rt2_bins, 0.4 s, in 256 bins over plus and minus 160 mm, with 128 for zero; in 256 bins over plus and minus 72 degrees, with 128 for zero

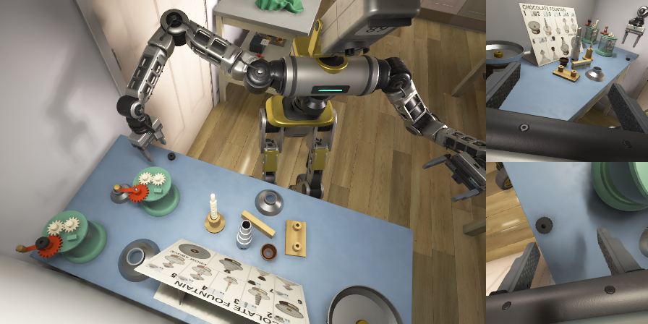R 164 -583 108, 8 14 -99, 88 -47 0, 72. L 393 307 236, 27 -96 -7, -96 -26 -8, 110. Base. Camera 721 -334 926, -52 6 -85, 6 100 4

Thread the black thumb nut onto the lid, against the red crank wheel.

0 112 145 103 119 132 154 88 128 128 128 128 128 128 0 128 128 128
